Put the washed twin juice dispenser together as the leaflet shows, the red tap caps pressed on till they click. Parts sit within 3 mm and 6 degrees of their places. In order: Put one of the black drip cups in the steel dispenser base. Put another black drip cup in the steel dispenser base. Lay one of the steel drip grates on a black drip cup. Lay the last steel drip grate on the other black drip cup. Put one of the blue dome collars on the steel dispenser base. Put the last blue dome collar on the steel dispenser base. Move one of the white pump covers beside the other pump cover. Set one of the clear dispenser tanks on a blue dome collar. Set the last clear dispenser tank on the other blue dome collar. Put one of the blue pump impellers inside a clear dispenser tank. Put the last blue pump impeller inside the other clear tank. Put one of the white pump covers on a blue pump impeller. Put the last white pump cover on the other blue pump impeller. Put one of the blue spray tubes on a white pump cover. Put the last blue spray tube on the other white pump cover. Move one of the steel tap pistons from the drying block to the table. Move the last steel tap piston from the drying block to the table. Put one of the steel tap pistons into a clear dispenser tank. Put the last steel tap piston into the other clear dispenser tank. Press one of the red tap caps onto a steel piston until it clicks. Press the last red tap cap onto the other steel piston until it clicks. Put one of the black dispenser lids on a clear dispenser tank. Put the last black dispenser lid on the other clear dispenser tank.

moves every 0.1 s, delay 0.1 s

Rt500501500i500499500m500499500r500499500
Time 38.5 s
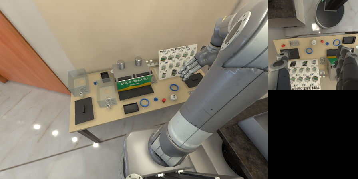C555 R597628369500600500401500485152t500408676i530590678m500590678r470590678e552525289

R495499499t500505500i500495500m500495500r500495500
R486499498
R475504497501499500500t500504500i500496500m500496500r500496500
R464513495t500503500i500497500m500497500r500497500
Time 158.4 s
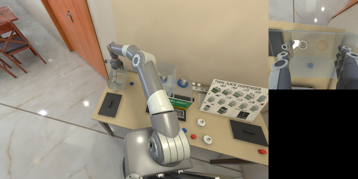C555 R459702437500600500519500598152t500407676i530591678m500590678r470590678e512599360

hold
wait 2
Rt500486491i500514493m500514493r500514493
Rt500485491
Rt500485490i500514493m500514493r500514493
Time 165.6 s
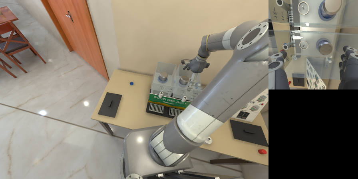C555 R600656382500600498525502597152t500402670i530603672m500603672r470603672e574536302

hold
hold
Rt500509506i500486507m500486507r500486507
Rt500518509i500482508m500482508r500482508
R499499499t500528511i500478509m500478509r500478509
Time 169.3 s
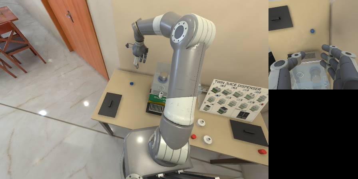C555 R506658422502600503540496592052t500461675i530537677m500536677r470537677e542552338

R479547509502501500500e492526523
R483549507
R486550506
R490552505501501500500
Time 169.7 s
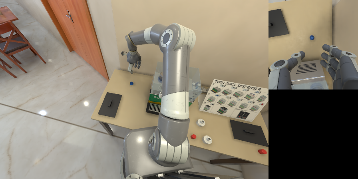C555 R497679426502600504542496591054t500461675i530538678m500538678r470537678e537564349

R493553504
R496551503
R498548502e498529514
R499538500
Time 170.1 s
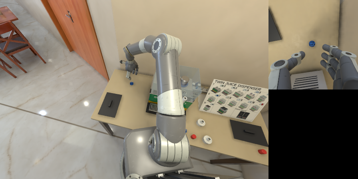C555 R494702427503600504542495590054t500461675i530538678m500538678r470537678e533578356

R500526500
R501512500
hold
hold
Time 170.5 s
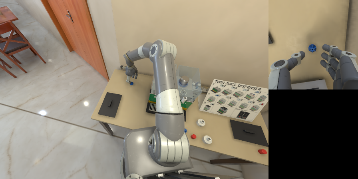C555 R493712427503600504542495590054t500461675i530538678m500538678r470537678e533582358

hold
R500500500t500509501i500493500m500491500r500491500
Rr500489499
Rt500507500i500494500r500486497
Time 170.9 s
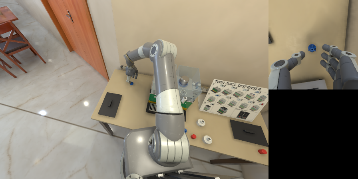C555 R493712428503600505542495590046t500464676i530535678m500534678r470533678e533582358

Rr500486496
Rr500487496
Rr500487495
Rr500487495
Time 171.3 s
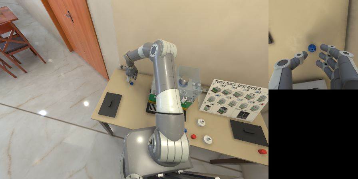C555 R493712428503600505542495590037t500469676i530531678m500529678r470517674e533582358

Rr500488494
Rr500488494
Rr500488493
Rr500489493
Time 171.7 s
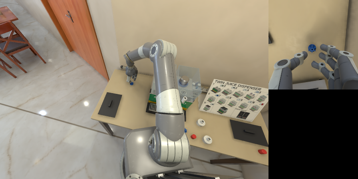C555 R493712428503600505542495590037t500469676i530531678m500529678r470501667e533582358

Rr500489492
R500501500r500489492
R500510499r500492493
R500519499r500495494
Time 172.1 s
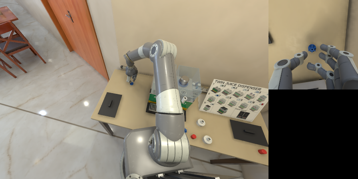C555 R493712428502600505542495590037t500469676i530531678m500529678r470488657e533583359

R501523500r500497495
R501522500
R500516499r500499499
R499511500
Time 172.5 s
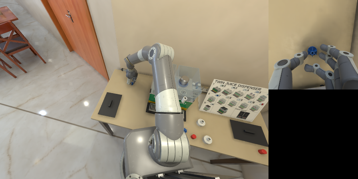C555 R494722427503600504543495590037t500469676i530531678m500529678r470484652e531589361

R500505500
R500502499
hold
hold
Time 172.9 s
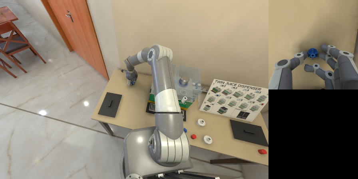C555 R493724427503600505542495590037t500469676i530531678m500529678r470484652e531590361

Rt500506500m500492500
Rt500512500
Rm500491500
Rt500504500m500491499
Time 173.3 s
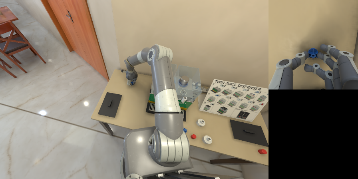C555 R493724427503600505542495590023t500476676i530531678m500523679r470484652e531590361

Rm500490499
Rt500499499m500490498
Rt500499499
Rt500500498
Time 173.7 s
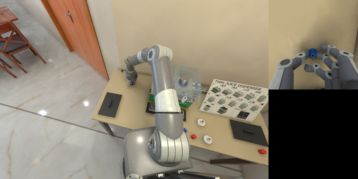C555 R493724427503600505542495590022t500473676i530531678m500519679r470484652e531590361

Rt500503498
Rt500506498m500494498
hold
hold
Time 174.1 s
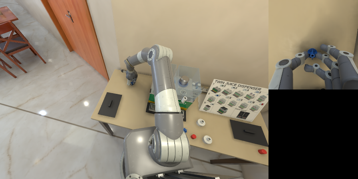C555 R493724427503600505542495590022t500473676i530531678m500518679r470484652e531590361

R500489500
R501476500
R502461499500501500500e508474491
R503452498e510469488
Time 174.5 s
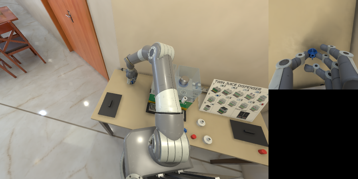C555 R494714427502600505543495590021t500473675i530531678m500518679r470484652e533583358

R506447496500502500500
R507446494499503500500
R510447493499504500500
R513448491499505500500
